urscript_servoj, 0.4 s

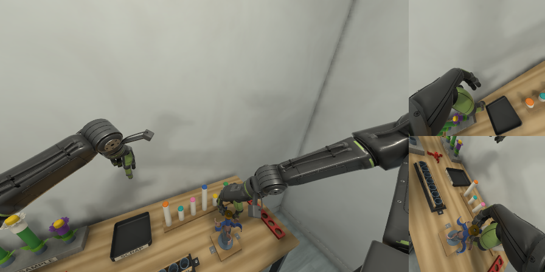R joints -25 123 2 134 70 -18 37, 372 -251 199, -2 0 -100, 81 58 -2, 25, tips 15 26 124, 24 66 126, 7 66 126, -10 40 66, -22 39 59. L joints 89 20 -70 86 54 -92 58, 588 55 331, 0 0 -100, -100 0 0, 36, tips 15 -21 124, 24 -72 125, 6 -73 125, -10 -40 66, -21 -39 60. Torso joints 450. Base. Camera 109 -37 671, 82 -36 -44, -40 -92 0
servoj([-0.4313, 2.1405, 0.0403, 2.3335, 1.2192, -0.3163, 0.6437]) # right
rq_move(189) # right
set_thumb([0.015, 0.026, 0.124]) # right
set_index([0.024, 0.066, 0.126]) # right
set_middle([0.007, 0.066, 0.126]) # right
set_ring([-0.010, 0.040, 0.066]) # right
set_little([-0.022, 0.039, 0.059]) # right
servoj([1.5530, 0.3522, -1.2172, 1.4931, 0.9484, -1.6001, 1.0192]) # left
rq_move(159) # left
set_thumb([0.015, -0.021, 0.124]) # left
set_index([0.024, -0.072, 0.125]) # left
set_middle([0.006, -0.073, 0.125]) # left
set_ring([-0.010, -0.040, 0.066]) # left
set_little([-0.021, -0.039, 0.060]) # left
set_torso([0.450])
set_base([0.000, 0.000, 0.0000])

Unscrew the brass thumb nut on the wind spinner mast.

servoj([-0.4887, 2.0131, 0.1723, 2.3882, 1.0245, -0.5587, 0.9289]) # right
rq_move(237) # right
set_thumb([0.017, 0.047, 0.118]) # right
set_index([0.022, 0.053, 0.122]) # right
set_middle([0.006, 0.053, 0.121]) # right
set_ring([-0.010, 0.040, 0.063]) # right
set_little([-0.021, 0.039, 0.056]) # right
servoj([1.5534, 0.3519, -1.2172, 1.4920, 0.9488, -1.6002, 1.0189]) # left
set_thumb([0.015, -0.022, 0.124]) # left
set_index([0.024, -0.073, 0.125]) # left
set_middle([0.007, -0.072, 0.125]) # left
set_ring([-0.010, -0.041, 0.066]) # left
set_base([0.000, 0.000, 0.0001])
